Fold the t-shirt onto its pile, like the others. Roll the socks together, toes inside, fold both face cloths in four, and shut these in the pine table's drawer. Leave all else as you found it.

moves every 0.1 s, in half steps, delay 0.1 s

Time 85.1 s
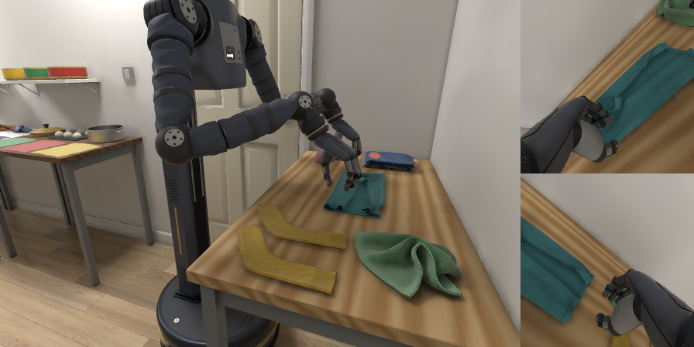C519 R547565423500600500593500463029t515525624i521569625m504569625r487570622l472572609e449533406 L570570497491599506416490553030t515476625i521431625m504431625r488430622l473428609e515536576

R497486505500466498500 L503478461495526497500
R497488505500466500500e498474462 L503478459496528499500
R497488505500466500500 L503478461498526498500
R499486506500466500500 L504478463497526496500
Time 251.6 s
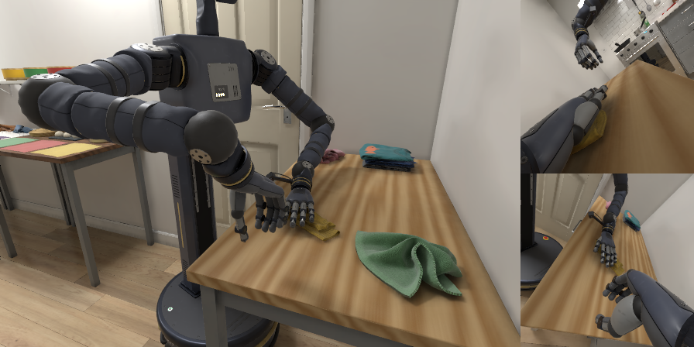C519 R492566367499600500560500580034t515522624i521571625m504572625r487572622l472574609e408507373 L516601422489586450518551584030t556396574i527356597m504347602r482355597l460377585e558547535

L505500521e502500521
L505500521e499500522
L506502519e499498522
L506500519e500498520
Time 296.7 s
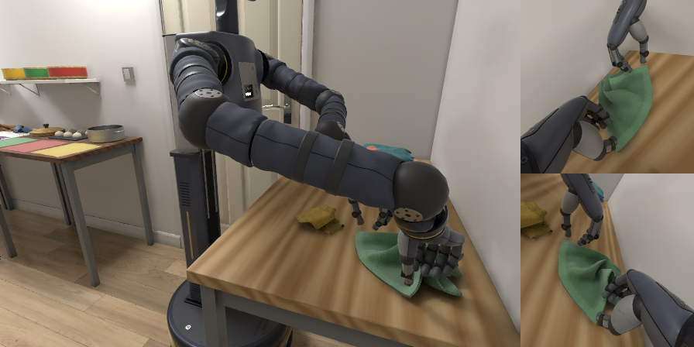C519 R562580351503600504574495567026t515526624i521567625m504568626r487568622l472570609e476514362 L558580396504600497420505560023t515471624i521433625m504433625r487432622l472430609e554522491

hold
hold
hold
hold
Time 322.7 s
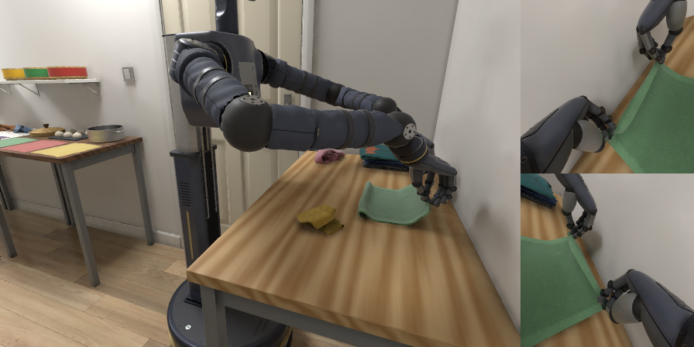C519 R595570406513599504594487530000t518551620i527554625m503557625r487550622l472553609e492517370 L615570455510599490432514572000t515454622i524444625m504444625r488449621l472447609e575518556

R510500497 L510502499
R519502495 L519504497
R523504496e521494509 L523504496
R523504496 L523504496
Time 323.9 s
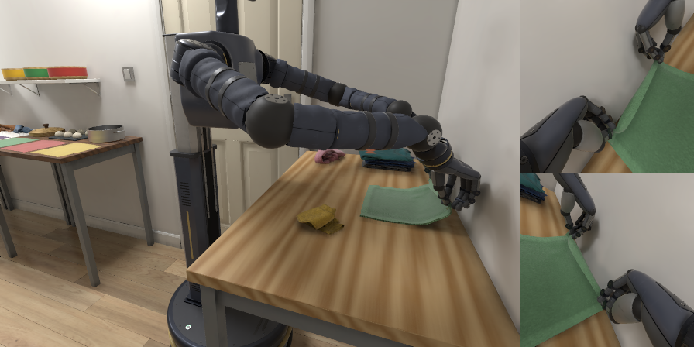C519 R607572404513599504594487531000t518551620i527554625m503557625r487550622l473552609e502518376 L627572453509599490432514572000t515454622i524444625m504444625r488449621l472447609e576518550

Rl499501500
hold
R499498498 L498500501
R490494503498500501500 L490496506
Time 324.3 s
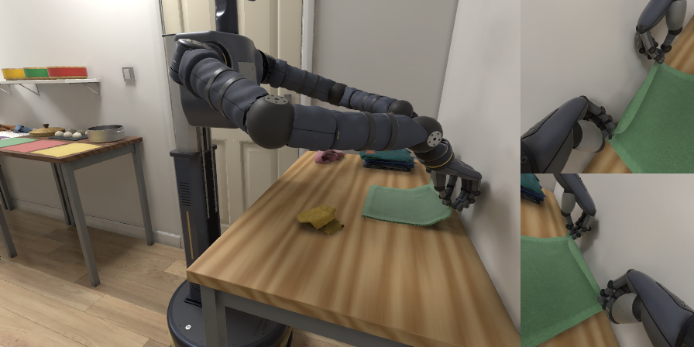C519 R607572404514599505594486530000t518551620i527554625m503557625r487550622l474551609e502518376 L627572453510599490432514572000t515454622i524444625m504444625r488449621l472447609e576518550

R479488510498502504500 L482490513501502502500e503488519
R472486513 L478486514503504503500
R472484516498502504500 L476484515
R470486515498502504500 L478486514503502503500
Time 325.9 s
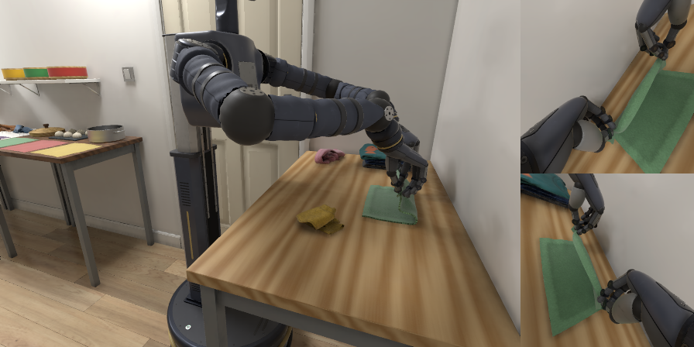C519 R582569417499600499596501528000t518551620i527553625m503558625r487550622l473552609e491514368 L606569465500600500434500575000t515454622i524444625m504444625r488449621l472447609e575515563

R470514515498500507500 L473516515507500505500
R473516515498500507500 L476518512507500505500
R476520512498500507500 L478520511507500505500e501496502
R479522510499500508500 L481522511507500505500
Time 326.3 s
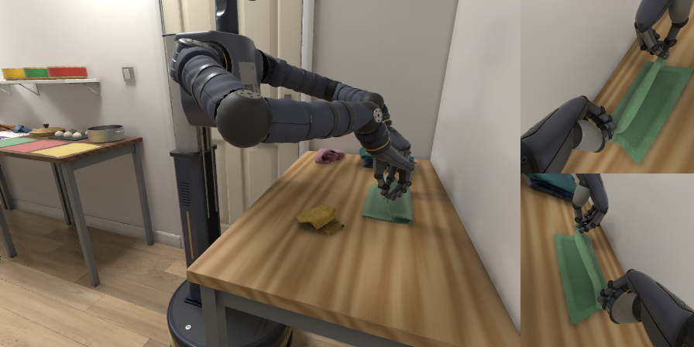C519 R576572420494600498596506528000t518551620i527553625m503558625r487550622l473552609e490515368 L600572468496600504434494575000t515454622i524444625m504444625r488449621l472447609e574516564

R481522511499500508500 L482522510507500505500
R479522512496500508500 L482524510505500506500
R481522511496500508500 L482522510505500506500
R490512506 L490512506
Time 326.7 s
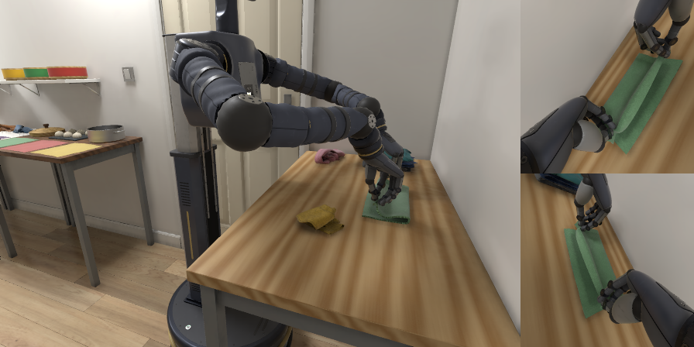C519 R571577423488599496595512528000t518551620i527553625m503558625r487550622l473552609e490517369 L595577470492599508434488575000t515454622i524444625m504444625r488449621l472447609e574516564

R496504501 L496504501
hold
hold
hold
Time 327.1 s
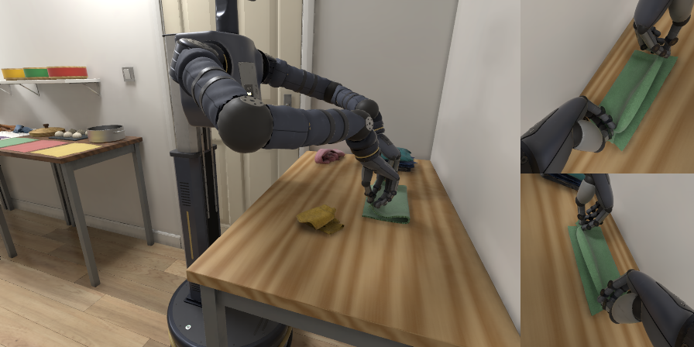C519 R569579423486599496595514528000t518551620i527553625m503558625r487550622l473552609e490518369 L594579471490599510434486574000t515454622i524444625m504444625r488449621l472447609e573517564

hold
R496502501 L500502503503502500500
R490504503500502503500 L497504505504502502500
R487506503498502504500 L494504505504500502500
R488506502498500504500 L494504505504500502500
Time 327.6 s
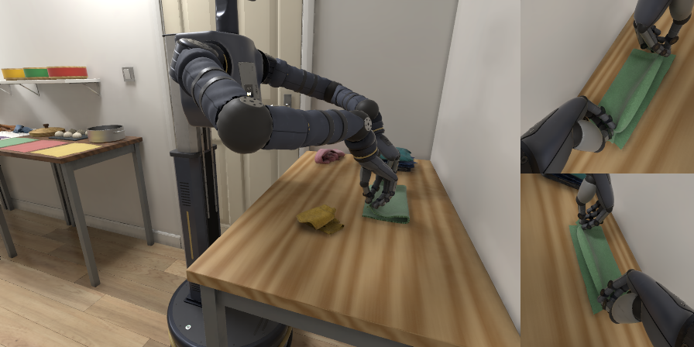C519 R568579424485599495595516527000t518552620i527554625m503558625r487550622l473552609e490518369 L593579471490599512435484574000t515454622i524444625m504444625r488449621l472447609e574517564

R493508501 L498508504
R497512500502500499500e497496497 L501512502499500498500
R500514497e496500498 L501514502
R500512497500502497500 L501516502499500498500
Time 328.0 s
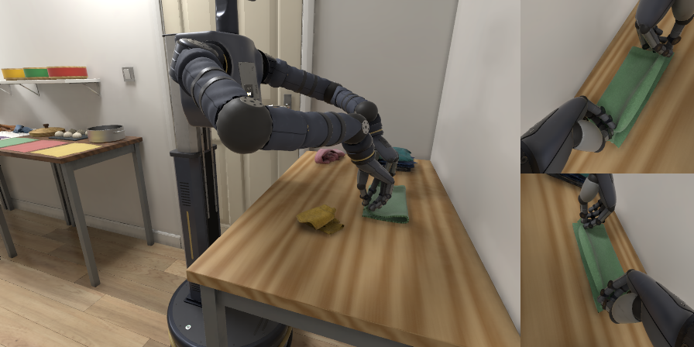C519 R567581424485599495595516528000t518552620i527554625m503558625r487550622l473552609e490518369 L592581472490599512435484574000t515454622i524444625m504444625r488449621l472447609e573517564

R499514498500502497500 L501516502497500497500
R500512497502500496500 L501514502
R500508497
hold
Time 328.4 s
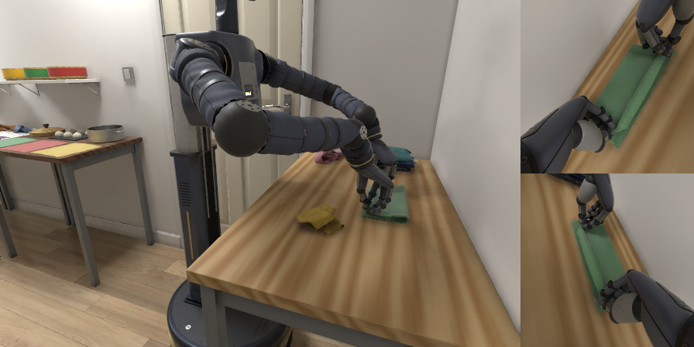C519 R567584424487599496595514528000t518552620i527554625m503558625r487550622l473552609e488519369 L593584472491599511435486574000t515454622i524444625m504444625r488449621l472447609e573519564

hold
R500500500
Lt504476487
Rt499512494i493488495m501492497r500502500l500501500 Lt503483492i496513495m501508497r500499500l500499500
Rt498496501i494496498m501497499r500506500l499506500 Lt501499499i497504498m500502499r500494500l500495500
Rt497485504i496502500m501501500r501507500 L501502504t500510503i498499500m500498500r500492500l500494500
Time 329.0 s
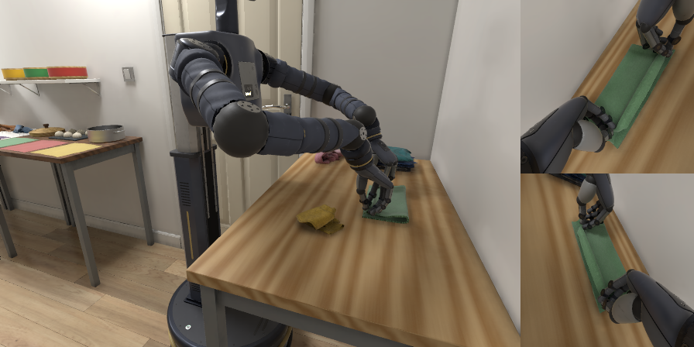C519 R567584424487599496595514528000t518551620i525556626m503557626r487551622l473553609e488520369 L593584472491599511435486574000t515453621i522443626m504444626r488449621l472447609e573519564

R499498498t497482504i497502499r500507500l499506500 Lt499514503i499498499m500497499r500492500l501494500
Rt497480504i498504499m500503499r500506500l500506500 Lt499516503i499495500m500495500r500494500l500494500
Rt499489502i498505500m500504500l501505500 Lt500508501i500496500l500495500
R500498503i499507500m500505500r500504500l501505500 Lt500504500i500496500m500497500r500497500l500495500
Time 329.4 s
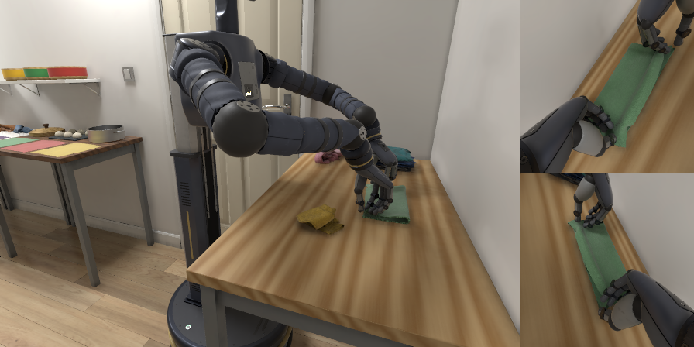C519 R566584424487599496595514528011t515533624i521559625m504560625r487559622l472561609e488520369 L593584473491599511435486574012t515467624i521441625m504440625r488440621l472439609e572519565

R500498503498500501500t500498500i499507500m500506500r500505500l500505500 L497498500t500502500i500496500m500496500r500496500l500495500
Ri499507500 L498498501t500502500
R498498501t500497500i499506500m501505500r500504500l500504500 L500498503499502498500t500504500i500496500m500496500r500496500l500496500
R496494498500500497500i500505500 L498494501497502497500t500503500
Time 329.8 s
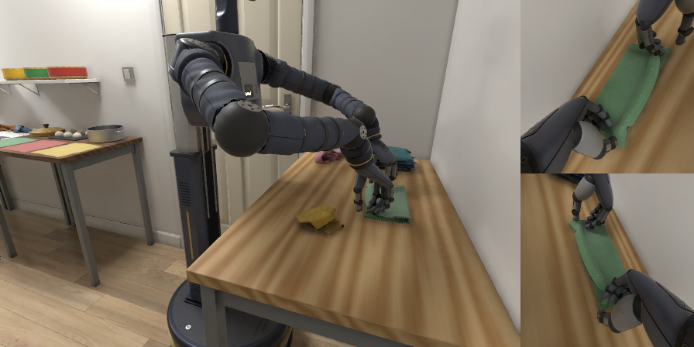C519 R566584424486599496595514527022t515530625i520566625m503567625r487565622l472566609e488519369 L592584473491599511435486575019t515470624i521436625m504436625r488436621l472434609e572519565

R495488497500500494500t500497500i500505500m501503500r500503500l500503500 L497488503497500497500t500504500i500497500m500497500r500496500l500497500
R493486498502500493500t500498500 L495486504495500497500
R492484499503500495500t500497500i499504500m501502499r500503500l500504500 L495484504495500497500t500503500i500497500m500497500r500497500l500497500
R493484498503500495500l500503500 L497486505496500495500r500498500
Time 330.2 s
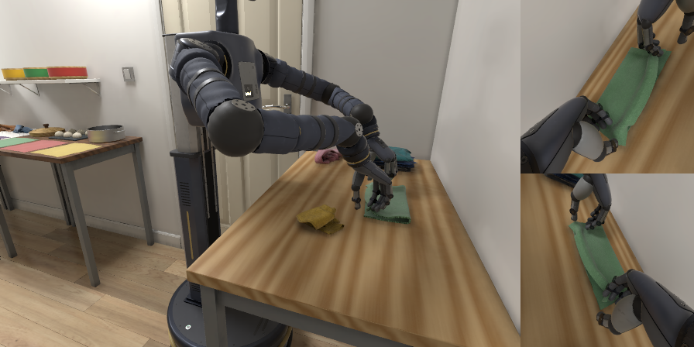C519 R565581424490599497596510527029t515527625i521571625m504571625r487568622l473569609e486519368 L592581473494600508435490575026t515474624i521433625m504433625r488432621l472430609e572518567

R492484496502500493500m501500499r500502500 L497484505496502495500
R485478492501496492500i500501500m501498500 L498478513493510495500
R478470487502492490500i500499500 L498468520490522495500
R475464482504490489500m501497500 L498464523489526493500
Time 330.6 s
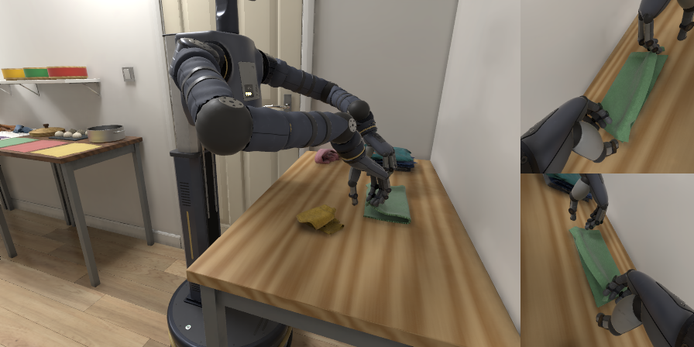C519 R563577422496600498595504530033t515525625i521572625m504573625r487570622l473572609e481518365 L592577475498600504439496579029t515475624i521431625m504431625r487430621l472429609e571517572

R475464482505488488500m500496500 L498466523489528493500
R476466481507488489500i499499501 L500466521489528493500
R479470481505490490500m500497500 L501468520490524495500
R485482489 L500480513493514498500
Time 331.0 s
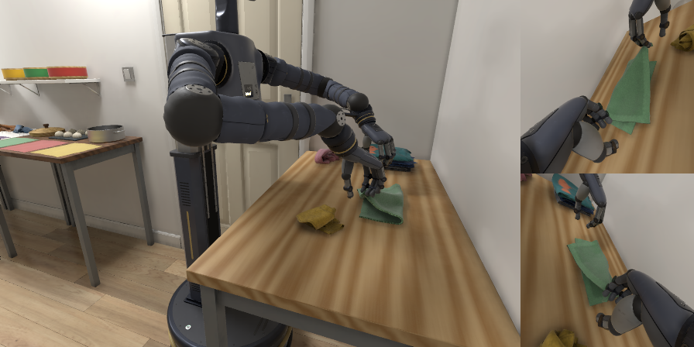C519 R558569418505600502592495538030t515525625i521570625m504570626r487570622l473572609e471513361 L592569480503600496457505590029t515475624i521431625m504431625r487430621l472429609e568512581

R495494497m501497499 L500494506497506500500
R500500500500500500500i499500500
hold
R500500500
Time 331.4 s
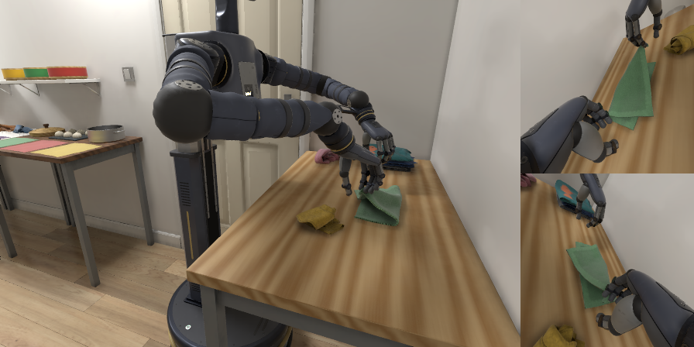C519 R557568418506600502592493539029t515525625i521569626m504569626r487570622l473572609e467511360 L592568481503600493461507592029t515475624i521431625m504431625r487430621l472429609e567510585

hold
Ri500501500 L499500498
L499502498
hold
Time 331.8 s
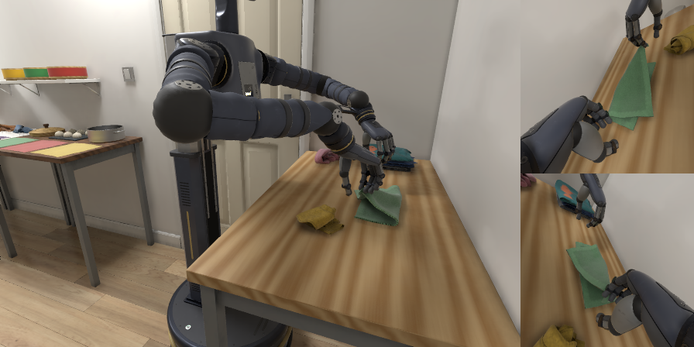C519 R557567418506600502592493539029t515525625i521569625m504569625r487570622l473572609e467511360 L591568481503600493461507592029t515475624i521431625m504431625r487430621l472429609e567510584

Ri500501500
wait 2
Rm500499499 L490506488501488502500
L482512476501474502500
L478514471503468500500e511524467
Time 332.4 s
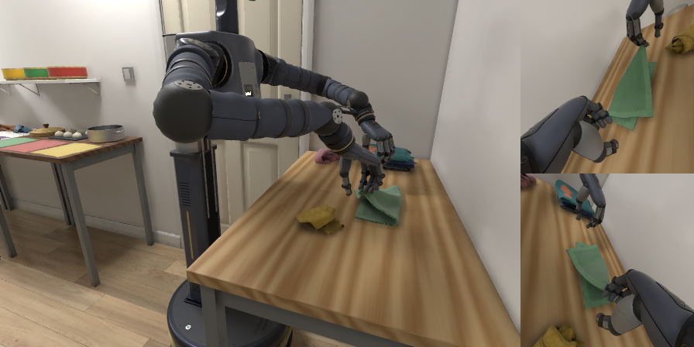C519 R557567418506600502592493539029t515525625i521569625m504569625r487570622l473572609e467511360 L591569480503600494458507590029t515475624i521431625m504431625r487430621l472429609e567511583

L480514470503470500500t500499500i500499500r500501500
L481514471501470502500i500501500m500501500
L480514473500468500500i500499500m500499500l500501500
L480514473500468500500t500495499i500501500m500501500
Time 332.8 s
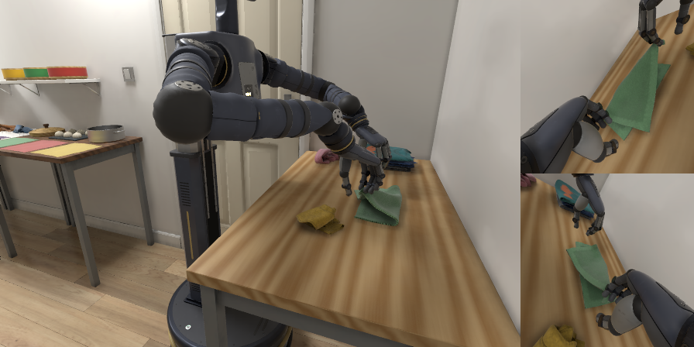C519 R557567418506600502592493539029t515525625i521569625m504569625r487570622l473572609e467511360 L586572473503600496438505578029t515475624i521431625m504431625r488431621l472429609e569517575

L481514471501470502500t500499500i500501500r500501500
Ri499502501 L480514470501470502500t500497499i500501500
Ri499502500 L478512471501470502500t500502500i500501500m500501500l500501500
Rm500499500 L480514473503470500500t500498500
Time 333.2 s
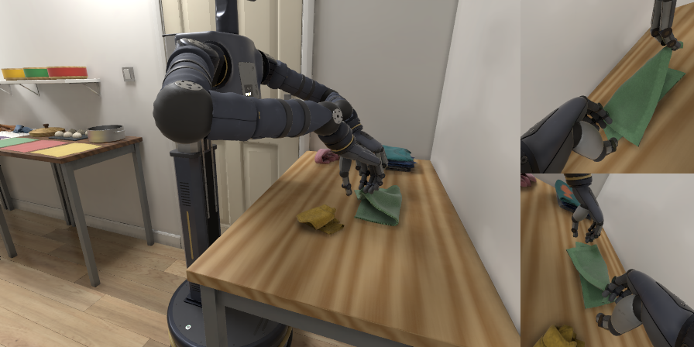C519 R557567418506600502592493539029t515525625i521569625m504569625r487570622l473572609e467511360 L582575467503600497421504561025t515472624i521432625m504432625r488432621l472429609e570525565

L482514476502472499500t500494499i500502500m500501500
L487520482500480500500t501489497i500504499m500502499
L496524493501490502500t500503500i500500501m500500501
L499524498501494502500i500499501m500500501e498506491
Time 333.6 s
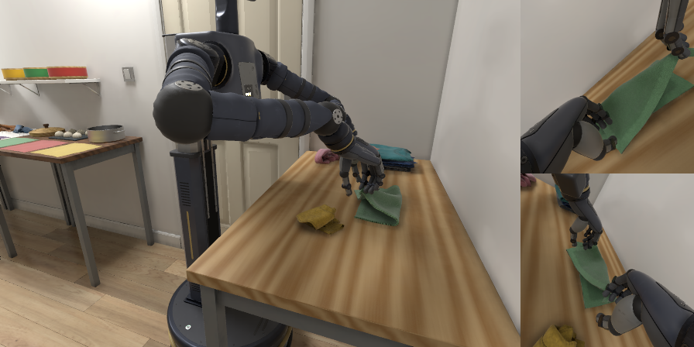C519 R557567418506600502592493539030t515525625i521570625m504569625r487570622l473572609e467511360 L578578462503600498410504544019t515467623i521434625m504433625r488432621l472430609e569531554

Rm501499500 L499524498500494500500m500499501
Ri500500501 L497524497500494500500t500504501
L497522497501494502500
L500512500
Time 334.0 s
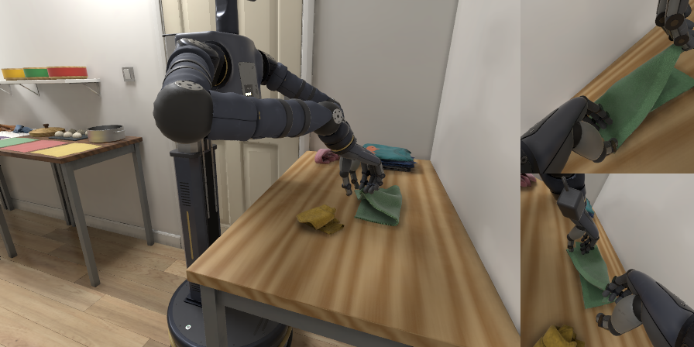C519 R557567418506600502592493539030t515525625i521570625m504570625r487570622l473572609e467511360 L578584461502600499408503540026t515473624i521433626m504433626r488432621l472430609e568534552

hold
hold
L500502500
Ri499500500
Ri499500499 Li500500499
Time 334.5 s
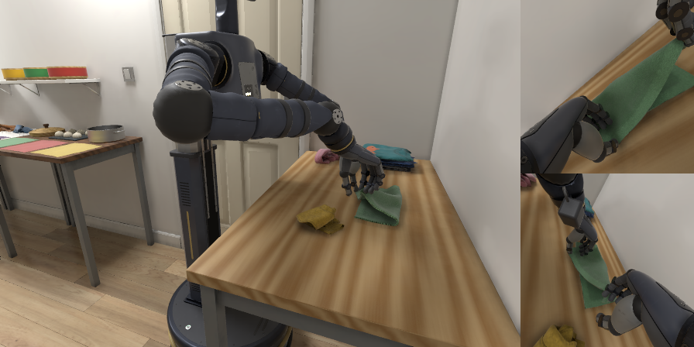C519 R557567418506600502592493539030t515525625i521570626m504569625r487570622l473572609e467511360 L578585461502600500408502539026t515474624i521433626m504433626r488432621l472430609e568535551

L500504500m500500499
hold
L500504500m500499500
L498504501t500499500i500498500r500503500l500502500
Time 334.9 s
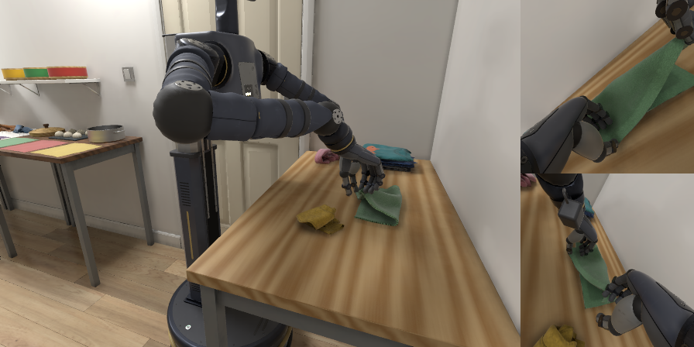C519 R557567418506600502592493539029t515525625i521569625m504569625r487570622l473572609e467511360 L578586461502600500408502539026t515474624i521433625m504433624r488432621l472430609e567535551

L498504501t500495499i500501500m500501500r500505500l500505500
L500506500t501491498i500503500m500502500
Lt501490498i500504500
Lm500502500
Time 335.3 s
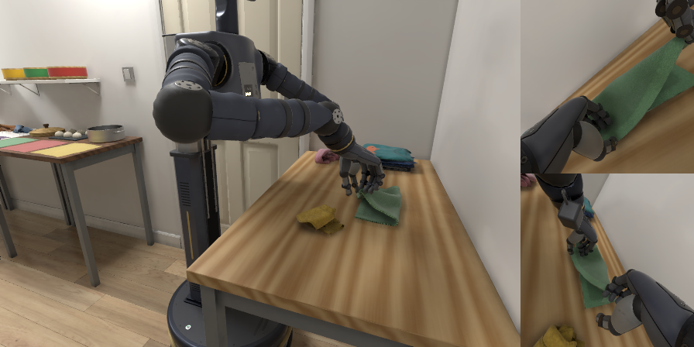C519 R557567418506600502592493539029t515525625i521569625m504569625r487570622l473572609e467511360 L578586461503600499408503539019t516468623i521434625m504434624r488436621l472435609e567535551

Lt500498500r500502500l500501500
Lt499502501l500502500
Rm500501500 Lt499503501r500502500
Lt499504501i500500501r500502500l501502500
Ri500500501
Ri500499500 Lt500503501m500500501
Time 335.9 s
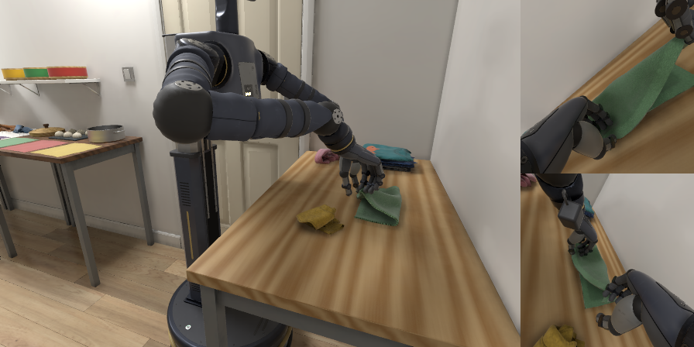C519 R557567418506600502592493539030t515525625i521570625m504569625r487570622l473572609e467511360 L578586461503600499408503539017t515467623i521435625m504435624r488439621l472437609e567535551

hold
L500506500t500502501i500499500r500498500l500497500
L501506502i500501500r500496500l500496500
Rm500500501 L503506500t500501500
Lt500497499r500503500l500503500
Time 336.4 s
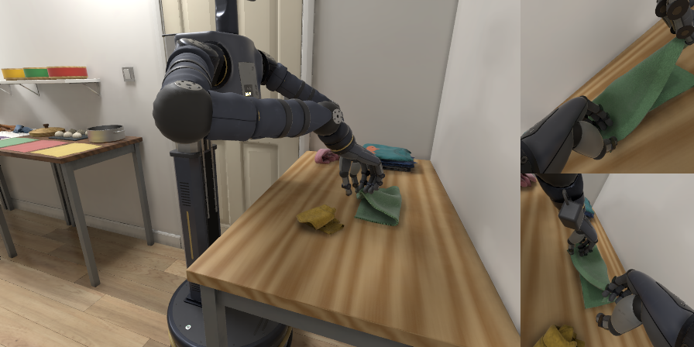C519 R557567418506600502592493539030t515525625i521570625m504569625r487570622l473572609e467511360 L578586461503600499408503539019t515470624i521436625m504436625r488437621l473435609e567535551

L503506500t501491498i500504499m500501500l500505500
Ri500499500 L503506500t501486496i500506498m500502499
L504506499t501487496i500506498
Rm501500500 Lm500501500r500501500
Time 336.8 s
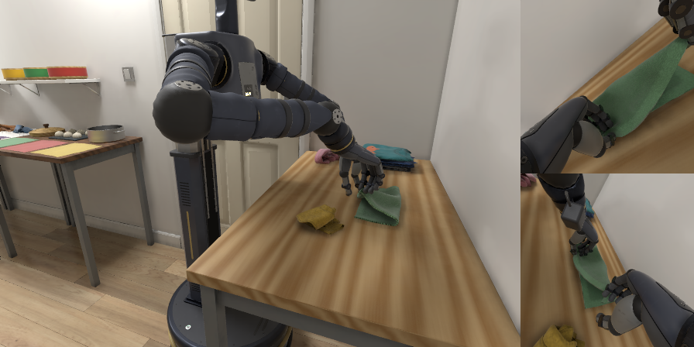C519 R557567418506600502592493539029t515525625i521569625m504569626r487570622l473572609e467511360 L579586461503600499408503539006t516460622i521440624m504439624r488441621l473439609e567535551

L503504500
Lt500496499
L503504500m500500501l500501500
L504506499t500495499i500504500r500501500
Lm500501500
